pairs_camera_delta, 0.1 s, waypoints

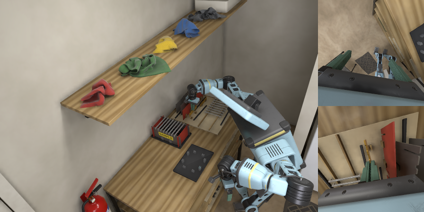R 299 24 2101, 13 77 62, -82 -27 50, 3. L 358 447 1290, 13 78 62, -11 -61 79, 110. Base. Camera 2275, -14 -78 -62

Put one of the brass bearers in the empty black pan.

R: position x=-22 y=+11 z=-96 rotation rx=-1.6 ry=-9.3 rz=-7.8 grip=-3 | L: position x=-1 y=+0 z=+0 | base forward=+0 left=+0 turn_left=+0.0
